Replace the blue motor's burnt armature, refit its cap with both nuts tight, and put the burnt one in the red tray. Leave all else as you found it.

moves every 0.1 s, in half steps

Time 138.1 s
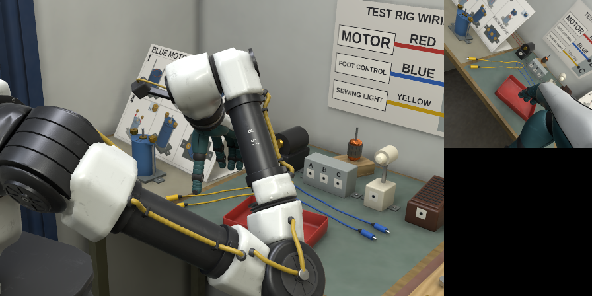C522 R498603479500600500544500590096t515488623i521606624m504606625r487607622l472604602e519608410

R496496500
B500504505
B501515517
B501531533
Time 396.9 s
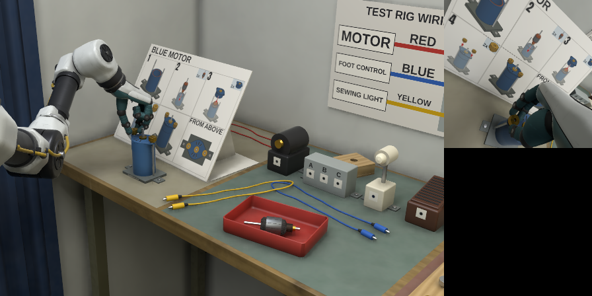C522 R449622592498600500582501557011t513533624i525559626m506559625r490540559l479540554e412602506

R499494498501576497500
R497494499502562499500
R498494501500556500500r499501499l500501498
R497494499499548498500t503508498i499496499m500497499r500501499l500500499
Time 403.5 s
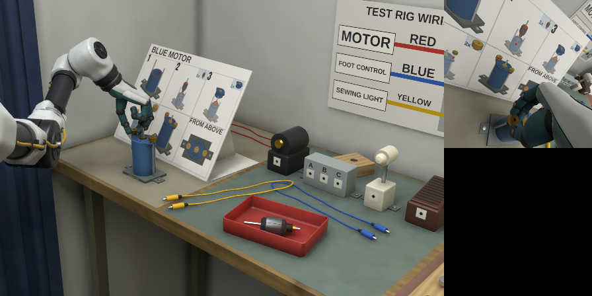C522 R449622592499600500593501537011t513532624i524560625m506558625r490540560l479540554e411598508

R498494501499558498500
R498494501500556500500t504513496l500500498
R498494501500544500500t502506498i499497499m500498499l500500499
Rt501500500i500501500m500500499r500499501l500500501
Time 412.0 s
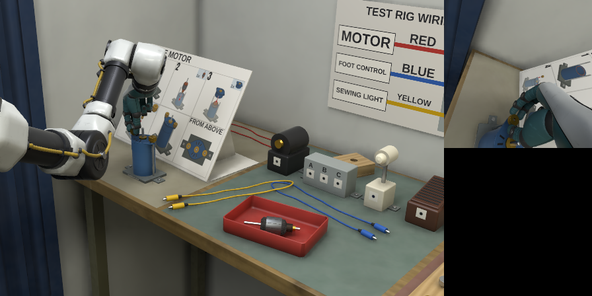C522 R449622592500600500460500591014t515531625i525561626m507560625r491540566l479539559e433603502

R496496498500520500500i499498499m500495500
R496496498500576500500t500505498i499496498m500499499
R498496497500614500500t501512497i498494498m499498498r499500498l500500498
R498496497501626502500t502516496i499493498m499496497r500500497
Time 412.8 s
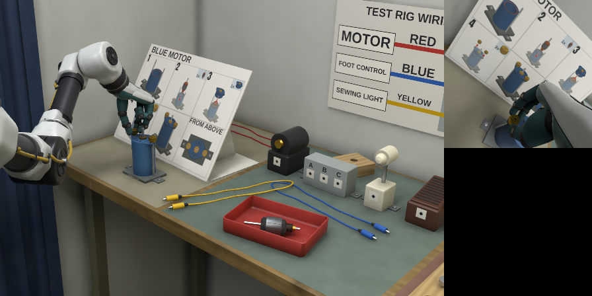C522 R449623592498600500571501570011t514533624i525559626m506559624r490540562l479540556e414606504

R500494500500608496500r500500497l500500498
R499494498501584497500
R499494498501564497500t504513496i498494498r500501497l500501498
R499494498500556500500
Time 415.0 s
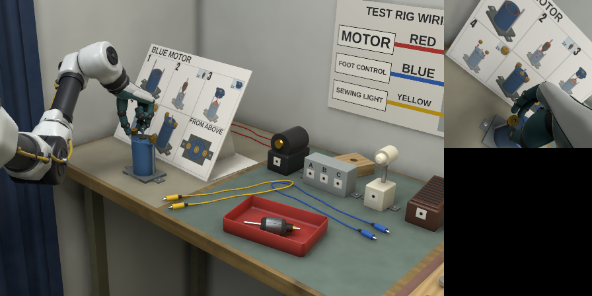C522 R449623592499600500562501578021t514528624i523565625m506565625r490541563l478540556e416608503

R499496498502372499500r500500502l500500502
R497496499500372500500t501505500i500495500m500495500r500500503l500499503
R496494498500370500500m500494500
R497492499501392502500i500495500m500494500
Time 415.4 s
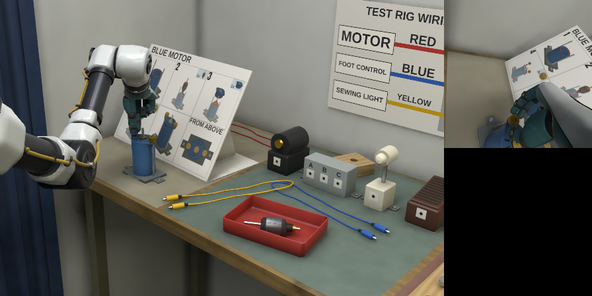C522 R449623592500600499494501600018t515530624i523563626m507563626r490540565l478539558e430606501

R499494498501438502500t500499500i500494500m500494500
R498496497501498502500t500504499i500497499m500498499
R495496496500560500500t500511497i499494498m499496498r500500498l501501499
R495496496500604500500t501519494i498492496m499494496r500500497l501501497
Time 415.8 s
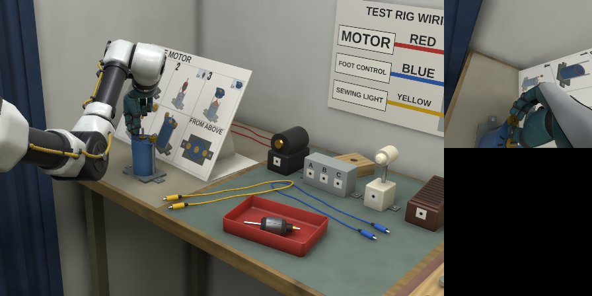C522 R449623592500600500471500596013t515532624i524561626m506559626r490541566l479539559e432605502

R496496498500624500500t503519493i498491496m499493496
R497496499500628500500t504519494i498489496m500492496r500500497
R497494499500630500500r500500497l500500498
R497494499499628498500l500500498
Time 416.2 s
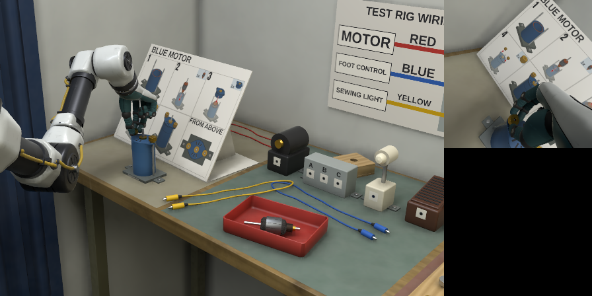C522 R449623592499600500549501587011t514533624i524560625m506558625r490541562l479540556e418609502

R497494499499628498500t505518494r500500497l500501498
R497494499501614497500
R497494499501592497500r500501497l500501498
R498494501501570497500
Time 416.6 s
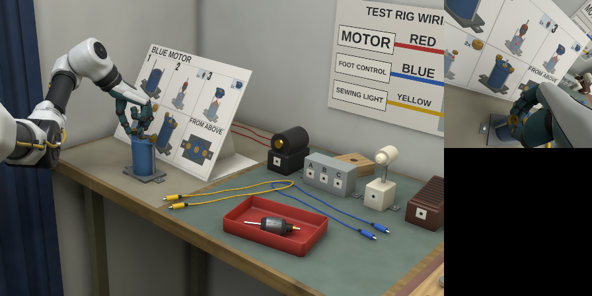C522 R449623592499600500595501531011t513533624i524560625m506558625r490541559l479541554e411598508

R498494501499558498500
R498494501500556500500t506518494i498490497m500494497r500500498l500500499
R500494500500544500500t503509498i499496499m500497499r500500499
Rt500499500i500501500m500501500r500500501l500500501
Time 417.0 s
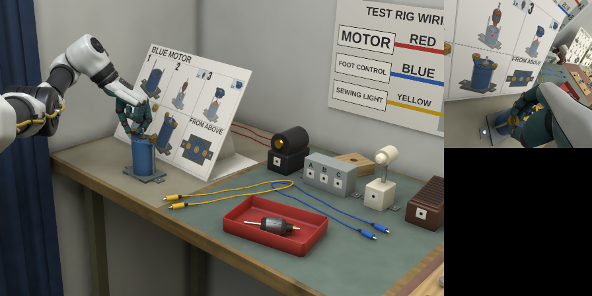C522 R449623592499600500600501497011t513533624i524560625m506558625r490541557l478541552e410583514

R500494500502496499500t500498500i500502500m500502500r500500501l500500501
R500494500502472499500t501496500i500505500m500504500
R499494498500456500500
R498494497499450498500i500503500
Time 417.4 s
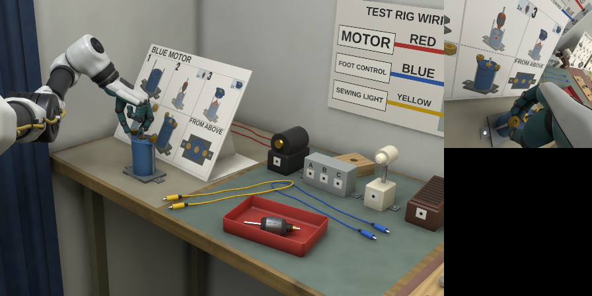C522 R449622592500600500600500509019t513528624i524564625m506562625r490541558l478541553e410590512

R497496495499448498500m500502500
R497498495500430500500m500502500r500499504l500500502
R498496497500406500500t501500500m500502500l500500503
R499496498500384500500l501498505
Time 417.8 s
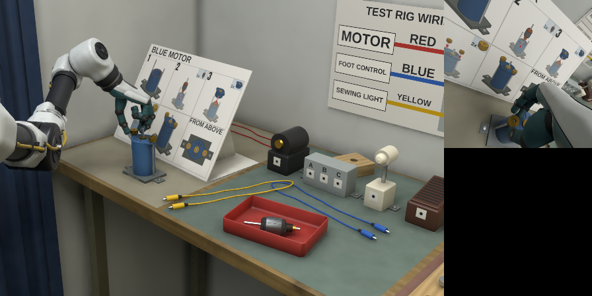C522 R449622592500600500590501544021t514528624i524565625m506564625r490540560l478541554e412603506

R499494498502376499500t501502500i500499500m500499500r500500505l501499504
R499494498502374499500t501505500i500495500m500495500l501499504
R499496498500372500500
R497494499500400500500t500505500i500495500m500495500
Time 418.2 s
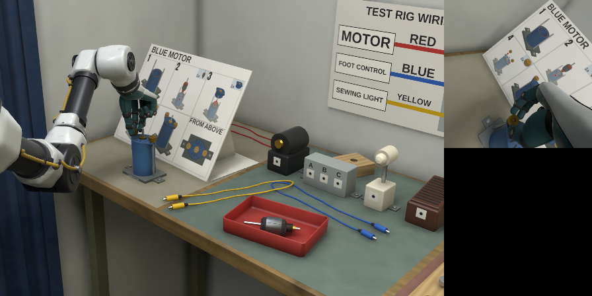C522 R449623592501600499521500598015t515531624i524562626m506561625r490540566l479539559e423609501

R497494499501446502500t500499500i500499500m500495500
R496496498501512502500m500495500
R496496498501572502500t500506499i500496499m500499500
R495496496500610500500t501513497i499493498m500497498r500500498l500500498
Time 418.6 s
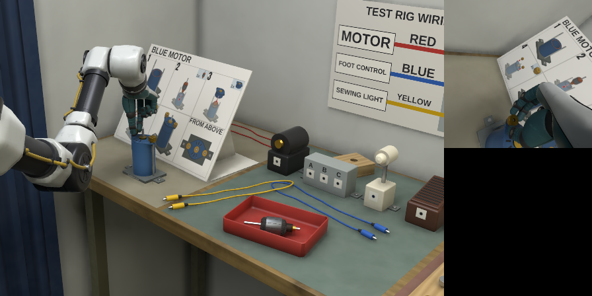C522 R450622592500600500517500599014t515530625i524561626m506558626r490540566l479539560e424609501

R496496498500624500500t502519495i498491497m499494496r500500497
R497496499500626500500t503520494i498490497m499490495l501500497
R497496499499626498500i498489497m499489495r500500497
R497494499501602497500t505519494m500490496r500500497l501500497
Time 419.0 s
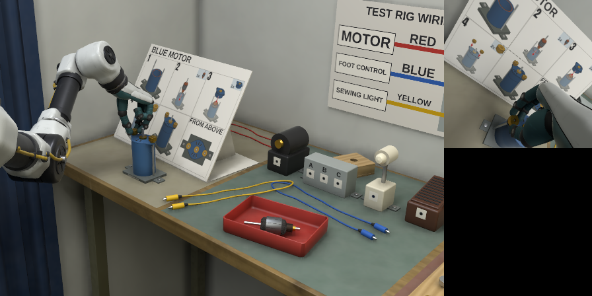C522 R449623592499600500582501558010t512533625i524559626m506558625r491540563l479539557e413604505

R497494499501560497500t506520493m500491496
R499494498r500500497l500500498
Rt507520493r499500497l500500498
hold
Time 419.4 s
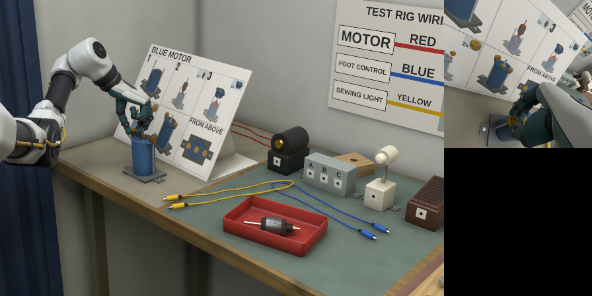C522 R449623592500600500594500535010t513533625i524559626m506558625r491540559l479540554e411599508

Rt505515495i498493497m500493497r500500498
Rt501505499i499497499m500498499r500500501
Rt500499500i500501500m500501500l500500501
Rt500497500i500503500m500503500
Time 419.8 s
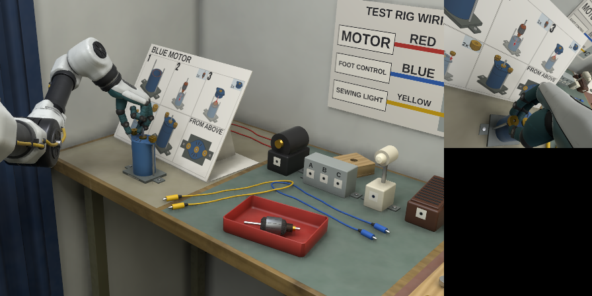C522 R449622592500600500594500535013t512531625i524559626m506559625r490540559l479540553e411599508

Rt500496500i500505500m500505500r500500501
Rt502495500i500508500m500508500r500500503l500500502
Rt502497500i500505500m500506500r500501504
Rt502500500m500503500
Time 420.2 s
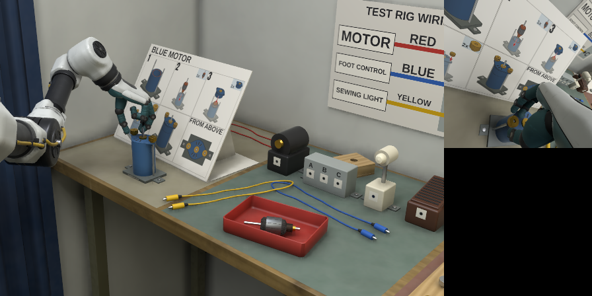C522 R449622592500600500594500535025t514526625i524566626m506566625r490540562l478539556e411599508

R496496498500494500500r500501503l500500502
R496498498500460500500i500499500r500500502
R499498498500422500500r500500502
R501498497500396500500l500500502
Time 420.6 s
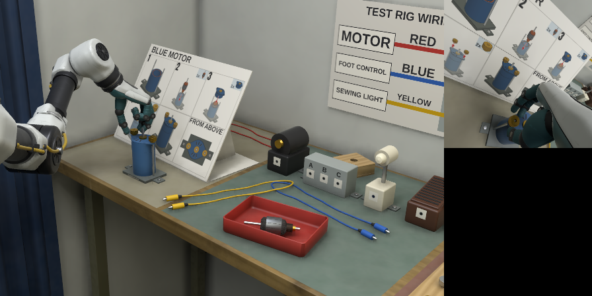C522 R449622592500600500588500548024t514527625i524566626m506566625r490540565l478539557e412604505

R501494497500390500500
R498496497500388500500
R497494499502394499500l501500501
R497496499502430499500
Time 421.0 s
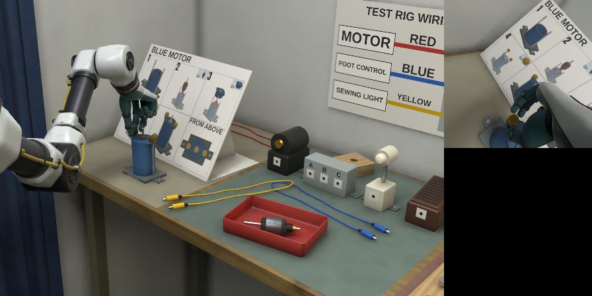C522 R449623592500600500527500596023t514527625i524566626m506566625r490541566l478539559e422609501

R497494499
R496496498500492500500
Rt501506500i500494500m500495500
hold
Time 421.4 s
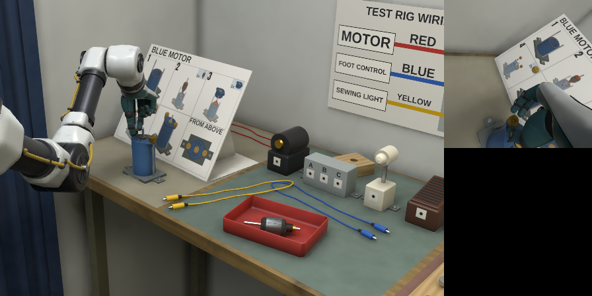C522 R449622592500600500512500599021t515528625i524565626m506565625r490541566l479539560e425609501

Rt500506500i499493500m500495500
Rt500501500i499493500m500495500
Ri499498499m500495500
Rm500494500
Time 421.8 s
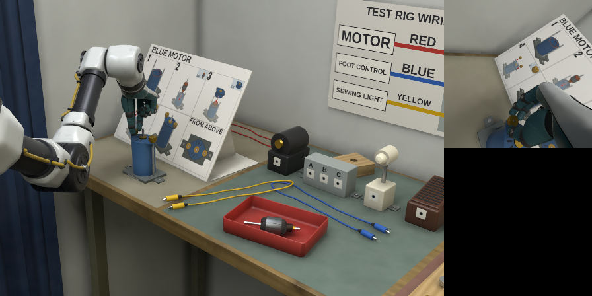C522 R449622592500600500512500599014t515531625i524560627m506560626r490541566l479539560e425609501

Rt501514496i499492497m500496498r500500499l500500499
Rt502524492i498487496m499493496r500500497l500500497
R498496497500506500500t502525491i498487496m499493495
R496496498500536500500t502523492m499492496r500500497
